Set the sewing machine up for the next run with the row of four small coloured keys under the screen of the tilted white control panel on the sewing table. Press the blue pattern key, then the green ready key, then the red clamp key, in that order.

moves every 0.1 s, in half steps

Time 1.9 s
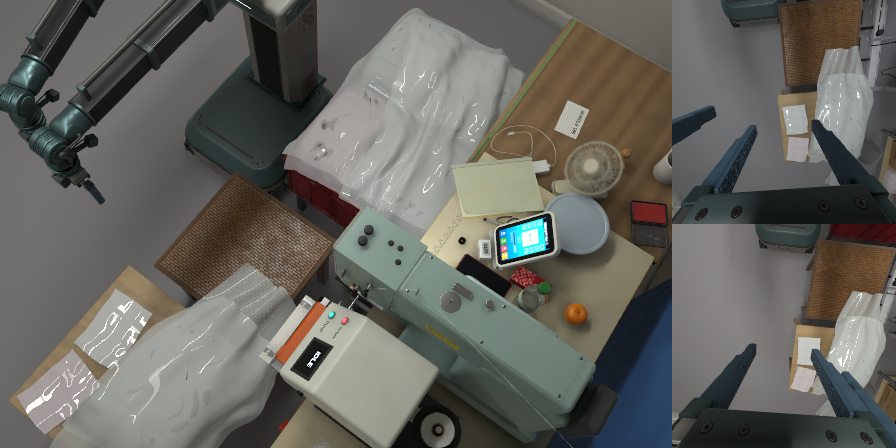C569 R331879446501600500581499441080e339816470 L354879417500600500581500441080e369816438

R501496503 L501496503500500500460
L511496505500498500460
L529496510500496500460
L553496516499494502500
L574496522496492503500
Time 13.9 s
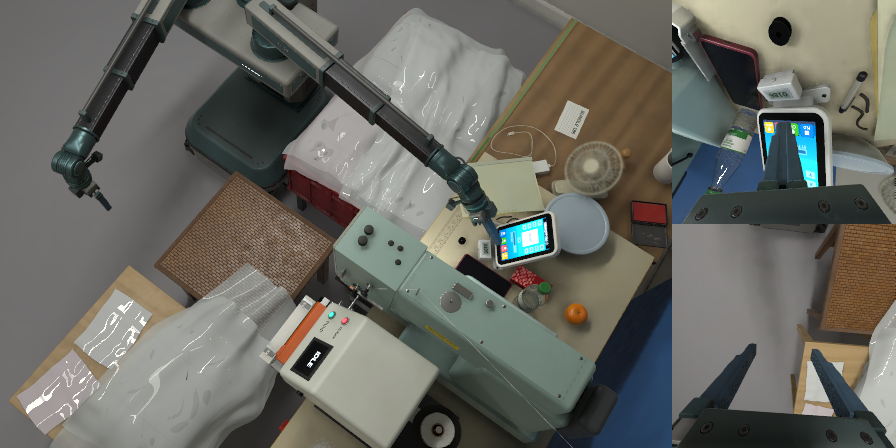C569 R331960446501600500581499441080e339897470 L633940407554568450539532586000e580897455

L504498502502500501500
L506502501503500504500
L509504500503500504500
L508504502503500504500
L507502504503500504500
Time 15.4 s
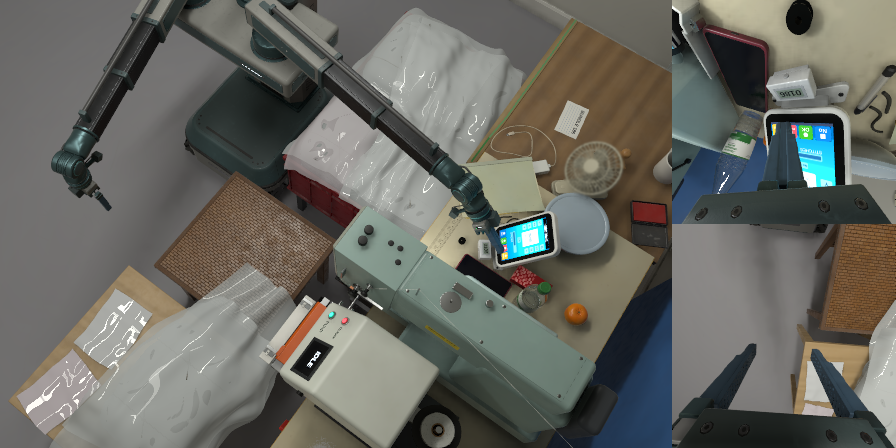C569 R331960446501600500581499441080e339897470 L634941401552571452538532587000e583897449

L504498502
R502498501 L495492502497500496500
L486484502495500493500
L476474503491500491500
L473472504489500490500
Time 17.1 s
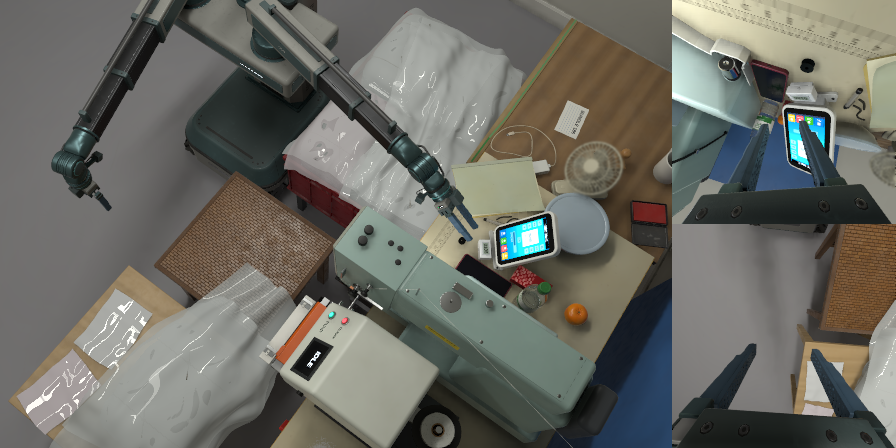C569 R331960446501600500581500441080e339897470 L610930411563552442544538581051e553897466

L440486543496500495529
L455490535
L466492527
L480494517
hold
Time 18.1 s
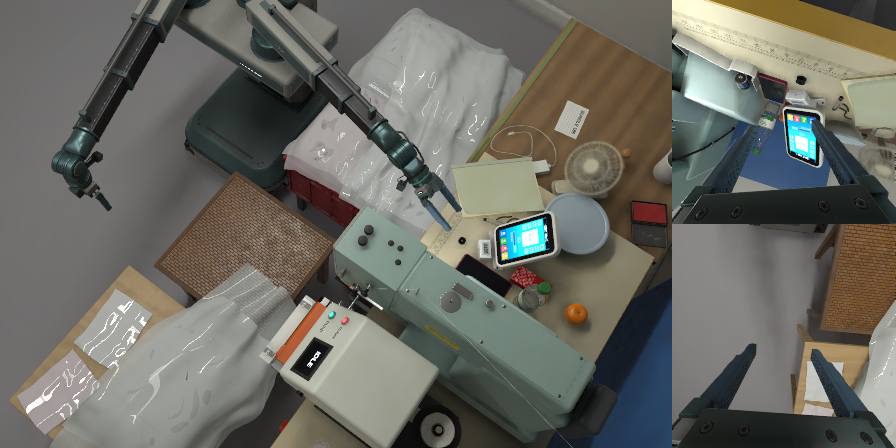C569 R331960446501600500581500441080e339897470 L599928419564549441545538581080e542897476

hold
hold
hold
hold
hold
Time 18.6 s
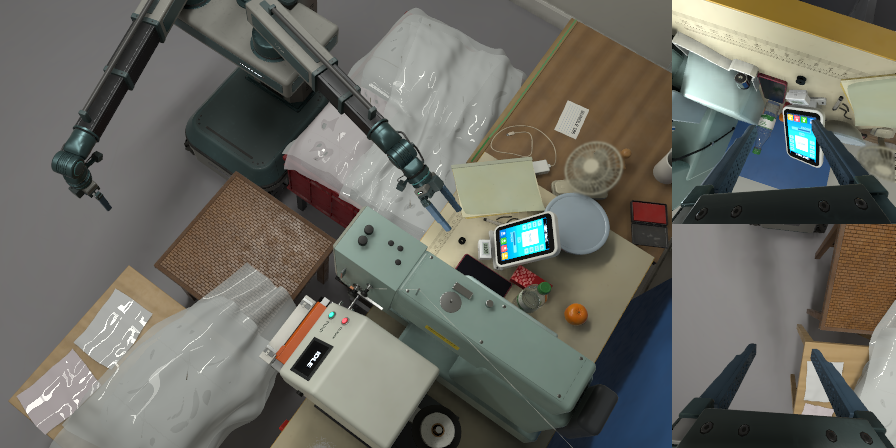C569 R331960446501600500581500441080e339897470 L599928419564549441545538581080e542897476

done
